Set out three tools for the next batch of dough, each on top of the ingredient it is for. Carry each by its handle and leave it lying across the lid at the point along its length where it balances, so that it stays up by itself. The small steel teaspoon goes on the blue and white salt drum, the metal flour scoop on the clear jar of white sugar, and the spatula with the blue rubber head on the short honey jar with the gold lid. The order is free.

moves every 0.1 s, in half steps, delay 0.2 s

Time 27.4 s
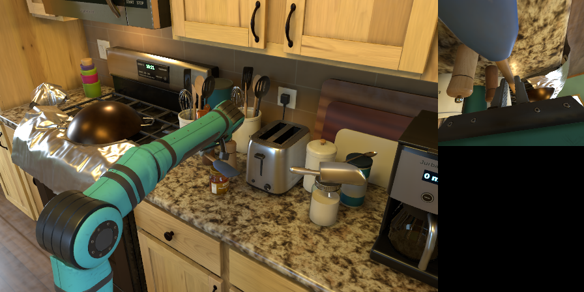C530 R485656523466580550417499444016

hold
hold
R500504498500500498500
R500512498
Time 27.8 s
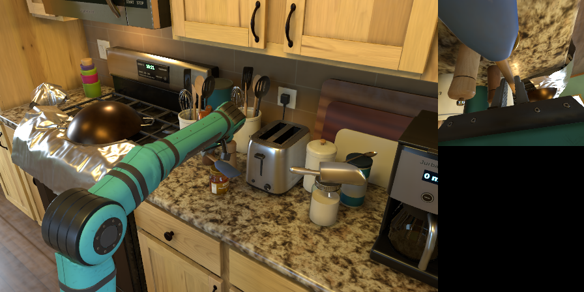C530 R486657524466580550417500444016

R500514498
R500514498
hold
R499504498500500500526
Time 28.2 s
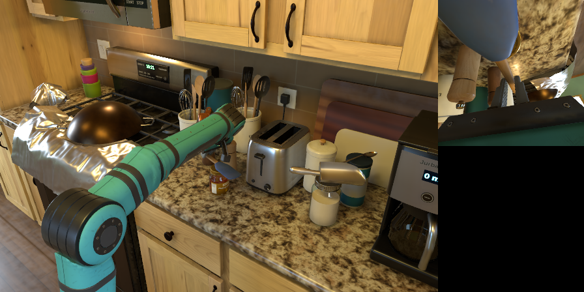C530 R486660524466580550417500444016

R499500498
hold
hold
hold
